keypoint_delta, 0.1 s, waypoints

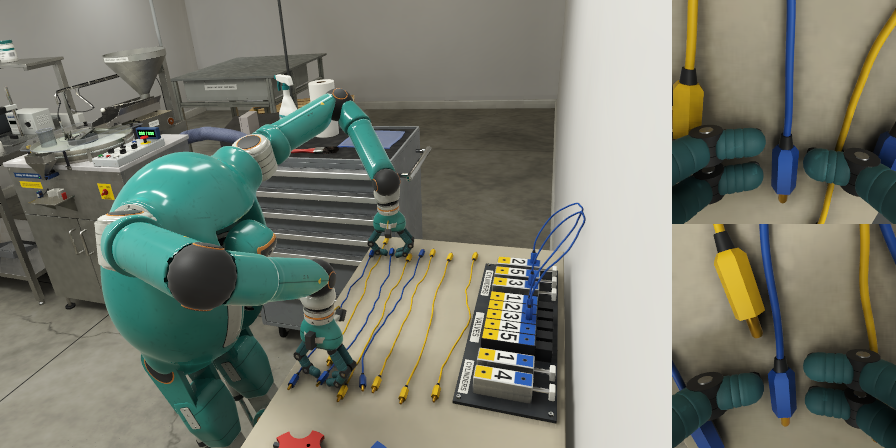R -93 739 827, -3 100 -7, 86 -1 -50, 22, tips 0 -20 129, 12 19 129, -12 19 130. L 92 738 1321, 2 100 7, -98 1 19, 22, tips 0 20 129, 12 -18 130, -12 -19 131. Base. Camera 737, -4 43 90, 100 10 0

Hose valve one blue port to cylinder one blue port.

R499509499496500505504500500t500500501i500501502m500499500 L499508502497500499505500498t500501502i500499502m500500500 B500500500
